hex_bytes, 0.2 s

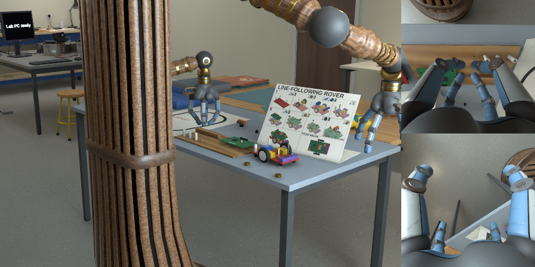R 627 500 1664, 0 100 0, -64 0 77, 195, tips 0 -110 179, 109 0 179, 0 109 179, -109 0 179. L 13 577 2274, 0 100 -1, -100 0 9, 26, tips 0 23 179, 23 0 179, 0 -23 179, -23 0 179. Base. Camera 1467, 0 27 96, 100 1 0

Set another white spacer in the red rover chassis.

8008008008008008000008008008008008008008008008008008008006A995489C800800800DD3800800800800800800800800800800800800800800800
